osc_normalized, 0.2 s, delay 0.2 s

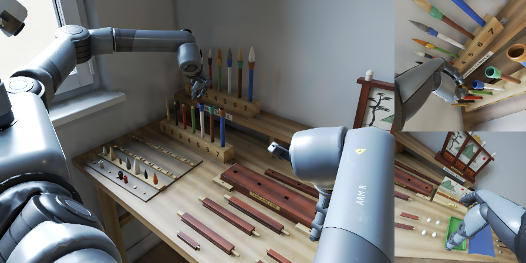R 538 -279 262, 0 0 -100, 100 0 0, 96, tips 17 -13 122, 29 106 123, 6 107 125, -18 107 121. L 654 458 222, -14 35 -92, -90 -44 -3, 10, tips 17 -34 123, 25 -59 124, 6 -61 125, -14 -43 56. Base. Camera 113 -542 711, 41 77 -49, 87 -49 -5

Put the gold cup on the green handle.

[0.000, 0.000, 0.000, 0.000, 0.000, 0.000, -1.00, 0.000, 0.000, 0.000, 0.000, 0.000, 0.000, 0.000, 0.000, 0.000, 0.000, 0.000, 0.000, -0.004, 0.013, -0.052, 0.000, 0.000, 0.000, 1.00, 0.000, 0.000, 0.000, 0.000, 0.000, 0.000, 0.000, 0.000, 0.000, 0.000, 0.000, 0.000, 0.000, 0.000, 0.000]
